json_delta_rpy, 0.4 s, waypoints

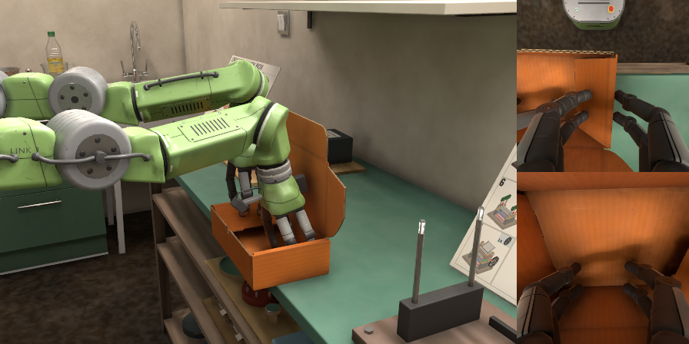R 597 -71 22, 21 1 -98, 2 100 1, 62, tips 18 -39 147, 18 40 147, -18 39 146, -18 -39 146. L 563 70 61, 0 0 -100, 2 100 0, 31, tips 18 23 147, 18 -24 147, -18 -30 148, -18 23 146. Base. Camera 206 -845 470, 37 87 -32, 92 -39 -1

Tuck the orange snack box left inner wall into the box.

{"right": {"position": {"x": -2.9, "y": -2.5, "z": -18.3}, "rotation": {"roll": -1.0, "pitch": 0.1, "yaw": 0.3}, "grip": 0.38, "thumb": {"thumb_x": 0.0, "thumb_y": 4.0, "thumb_z": -1.0}, "index": {"index_x": 0.0, "index_y": -11.0, "index_z": 0.0}, "middle": {"middle_x": 0.0, "middle_y": 0.6, "middle_z": 0.7}, "ring": {"ring_x": 0.0, "ring_y": 0.9, "ring_z": -0.2}}, "left": {"position": {"x": 4.9, "y": 1.4, "z": -7.4}, "rotation": {"roll": 0.2, "pitch": -0.2, "yaw": -0.1}, "grip": 0.24, "thumb": {"thumb_x": 0.0, "thumb_y": 0.3, "thumb_z": 0.0}, "index": {"index_x": 0.0, "index_y": 1.1, "index_z": 0.2}, "middle": {"middle_x": 0.0, "middle_y": 6.7, "middle_z": -1.8}, "ring": {"ring_x": 0.0, "ring_y": 0.3, "ring_z": 0.1}}, "base": {"forward": 0.0, "left": -0.2, "turn_left": 0.0}}
